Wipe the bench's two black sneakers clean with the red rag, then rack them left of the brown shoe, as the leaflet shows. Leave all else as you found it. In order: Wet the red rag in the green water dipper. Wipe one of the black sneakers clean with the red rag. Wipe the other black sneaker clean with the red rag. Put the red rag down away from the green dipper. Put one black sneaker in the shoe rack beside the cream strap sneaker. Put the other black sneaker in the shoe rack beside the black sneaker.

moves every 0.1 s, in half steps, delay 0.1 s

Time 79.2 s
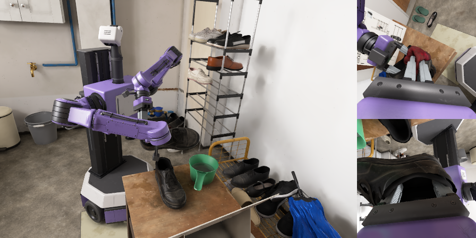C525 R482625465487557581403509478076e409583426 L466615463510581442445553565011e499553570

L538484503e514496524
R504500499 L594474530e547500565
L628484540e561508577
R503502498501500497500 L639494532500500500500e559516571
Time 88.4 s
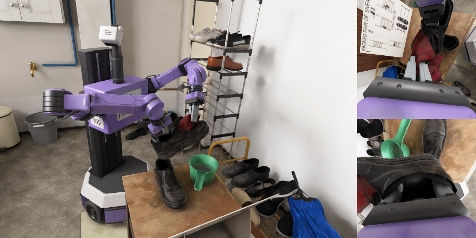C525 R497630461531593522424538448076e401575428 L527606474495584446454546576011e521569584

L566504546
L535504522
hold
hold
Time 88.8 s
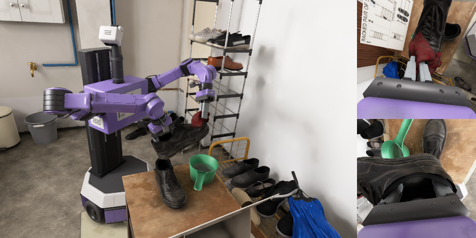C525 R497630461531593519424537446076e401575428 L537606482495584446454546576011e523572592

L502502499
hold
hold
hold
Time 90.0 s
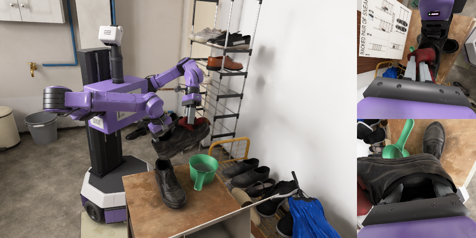C525 R498631460534593513424536446077e401573429 L518608466495585447454545577011e519568579

R507498500495498493500 L546508524
R508496502495498493500 L603502572
R508498502494498495500 L619496590
R506498501 L606494587
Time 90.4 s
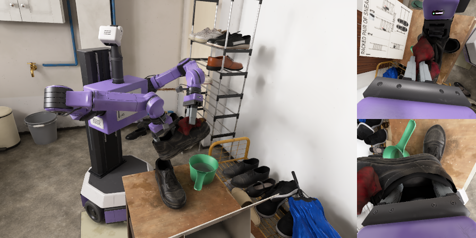C525 R499631461535593510425535444076e402573429 L525608470495584446454546576011e520569579

L588500578e511500572
R492496498516502501500 L562504557502500499500
R480492499532504507500 L531504537
R474490498537504508500 L493510529500500500500
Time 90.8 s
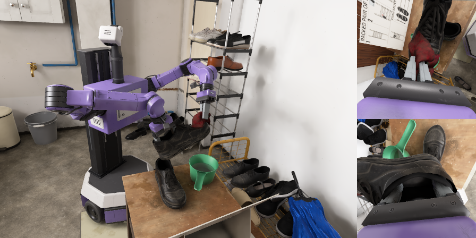C525 R499631461534593512424535445076e402572430 L539607483495584446454546576011e523571591

R480492499531502506500 L472516529
L481524535500500500500
L506524533
R503498498503502498500 L537512501
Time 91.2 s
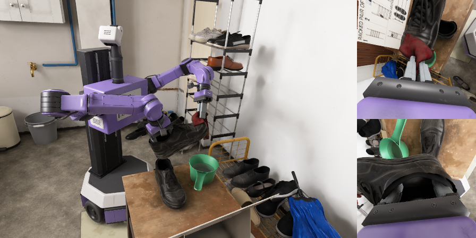C525 R495630461529592526422539451076e399576428 L536609489496584446454547576011e524572598

R503500498501502497500 L557498466
R509502496490500492500 L563492439
R518506497482498488500 L551496440502500499500
R516504499483496490500 L512496482
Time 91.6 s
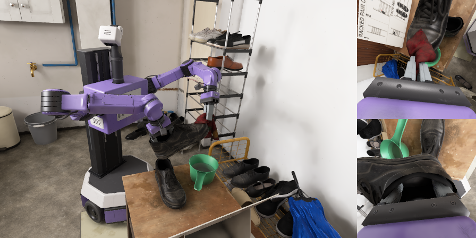C525 R496630460531592523422538451076e399575428 L545610483495584447454545577011e524573593

R513502501487496492500 L477494523
R517502500480496489500 L477494533502500499500
R527504501467496484500e504480512 L501500519503502501500
R540508499454496479500 L525512505506504501500
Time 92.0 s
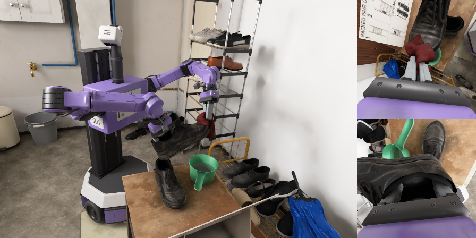C525 R499630461535593513424536445076e401573429 L543608486496584447454546576011e524573593

R545508498445494477500 L532520504506504501500
R548504499440494473500 L532524514506504498500
R547498501436496471500 L533526526506504498500
R549498500437496468500e539448553 L534532532
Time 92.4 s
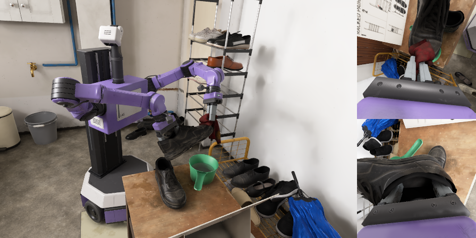C525 R506632460546587483430525433075e407567434 L548611487495586449456544579011e525574592

R549496500437496468500e547452557 L534534535504504499500
R546494502440494469500e550462558 L533534533504504499500
R539492504446496472500e548466559 L525528519506504498500
R528492505461496476500 L510508466
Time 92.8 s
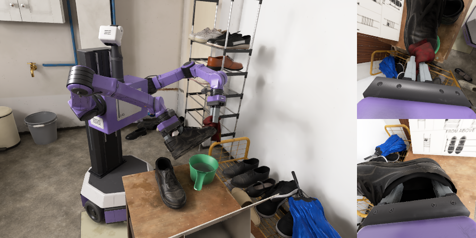C525 R514631460560565454434509426075e418559444 L554617493494587451458542580011e526576595

R517494500477498482500 L489486410
R509494499488498486500 L458480376
R506496498492498488500 L430490371
R506494501492498488500 L411504382500500500500
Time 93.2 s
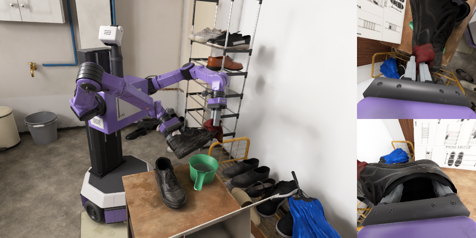C525 R517630460566552446435504424076e424557450 L551615480494588454459540582011e525576584

R508494502492500488500 L400512387e464484423
R506494498492500488500 L394514386e457486420
R508494497492500488500 L392514383e448490414
R506494498492500488500 L388512378e438498407
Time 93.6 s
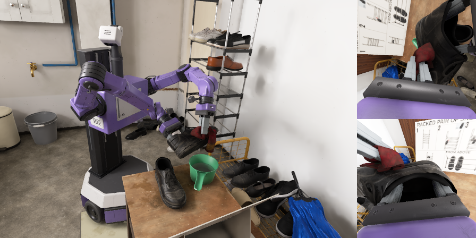C525 R518629461569545443435503424076e426556452 L534616460495588454459540582011e519576567

R507494500492500488500 L386514377
R507494503491500487500 L395528398
R506494501491500487500 L419538432
R506496501492500488500 L474518477
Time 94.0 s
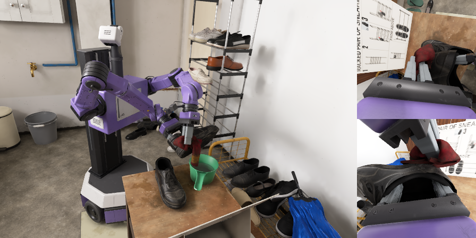C525 R518628461571538441435503424077e428556454 L515620441495589454459540582011e507578549

R504496499494500492500 L529484517
R504496499496500491500 L578468563
R502496499496500491500 L604474598
R502496499496500491500 L614488618
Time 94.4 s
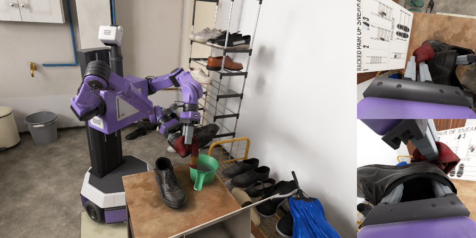C525 R519627461573532440435504424073e429556455 L519618445494588452459541581011e508578550

R502496496496502491500 L614494623
R501496494496502491500 L611494618e544480608
R500494493498504490500 L610494616e533482601
L604500615
